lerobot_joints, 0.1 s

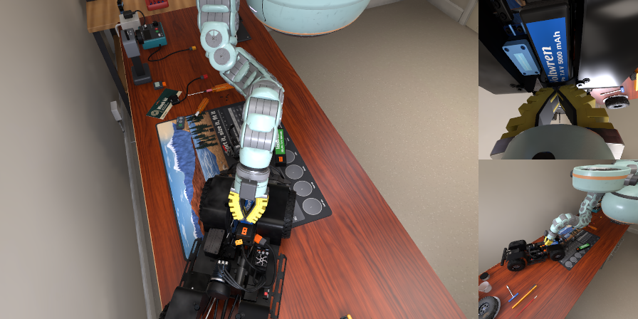R joints -64 12 -27 21 -60 -32 4, 339 473 141, 31 40 -86, -86 50 -8, 0. Torso joints 567. Camera 423 814 792, -14 -60 -79, -95 30 -6
{"j1.pos": -63.8, "j2.pos": 12.4, "j3.pos": -27.3, "j4.pos": 21.4, "j5.pos": -60.3, "j6.pos": -31.8, "j7.pos": 4.3, "grip.pos": 0, "t1.pos": 566.6}

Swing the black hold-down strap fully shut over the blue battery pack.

{"j1.pos": -64.8, "j2.pos": 13.0, "j3.pos": -27.6, "j4.pos": 22.3, "j5.pos": -61.3, "j6.pos": -32.6, "j7.pos": 2.7, "grip.pos": 46, "t1.pos": 566.7}
